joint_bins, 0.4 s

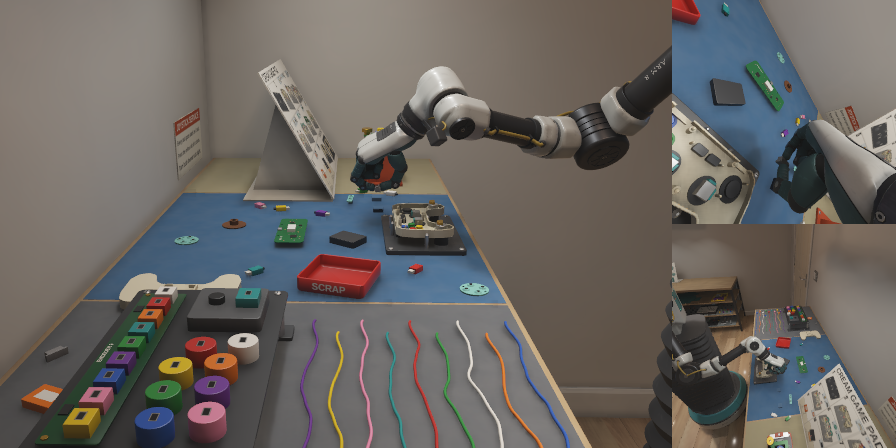R joints 10 41 99 11 -76 17, 464 -525 58, -11 -33 -94, 95 -31 0, 0, tips 17 35 106, 19 57 107, 7 44 70, -10 41 62, -21 40 56. Torso joints 337. Base. Camera 904 553 372, -30 -90 -31, -95 32 0

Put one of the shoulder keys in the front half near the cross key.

123 109 141 107 115 131 1 128 128 128 128 128 128 128 128 128 128 128 128 128 128 128 128 128 128 128
